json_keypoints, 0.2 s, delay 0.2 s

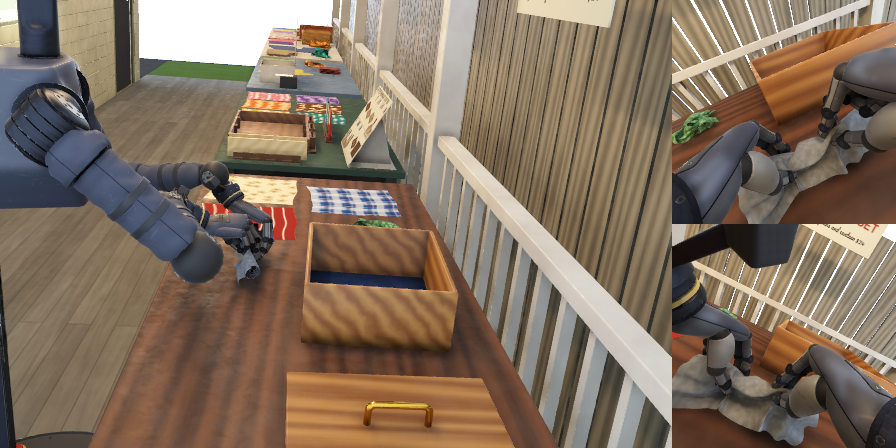R 478 38 72, 52 12 -85, 84 -24 48, 0, tips 15 35 125, 24 48 125, 6 47 126, -10 42 59, -22 40 53. L 508 110 35, -2 -36 -93, -93 36 -12, 7, tips 16 -33 125, 24 -57 125, 6 -52 125, -10 -43 56, -22 -42 52. Base. Camera 152 -1453 686, 32 89 -33, 95 -31 8
{"right": {"points": [415.8, 22.9, 173.6, 469.2, 40.2, 67.1, 486.1, 35.4, 76.7], "thumb": [15.4, 35.4, 124.6], "index": [23.9, 48.0, 125.0], "middle": [5.7, 47.2, 125.6], "ring": [-9.8, 42.1, 58.8], "little": [-21.5, 40.4, 53.1]}, "left": {"points": [510.2, 152.7, 147.0, 496.0, 114.4, 33.4, 520.6, 104.9, 36.6], "thumb": [16.3, -33.3, 124.9], "index": [24.2, -57.4, 125.5], "middle": [5.8, -52.3, 125.4], "ring": [-9.9, -42.5, 56.4], "little": [-21.8, -41.6, 51.5]}, "base": [0.0, 0.0, 0.000]}

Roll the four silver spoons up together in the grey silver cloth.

{"right": {"points": [418.2, 22.5, 177.0, 472.3, 38.5, 70.6, 489.2, 33.6, 80.4], "thumb": [15.8, 49.0, 120.5], "index": [22.2, 42.3, 122.9], "middle": [5.3, 41.4, 122.7], "ring": [-9.9, 42.3, 59.2], "little": [-21.6, 41.0, 52.3]}, "left": {"points": [498.2, 159.6, 163.8, 502.0, 113.4, 52.6, 520.0, 106.5, 57.9], "thumb": [17.0, -51.6, 118.9], "index": [22.1, -48.5, 123.0], "middle": [5.1, -44.3, 121.4], "ring": [-9.9, -43.5, 56.4], "little": [-21.8, -41.6, 50.5]}, "base": [0.1, 0.0, 0.000]}
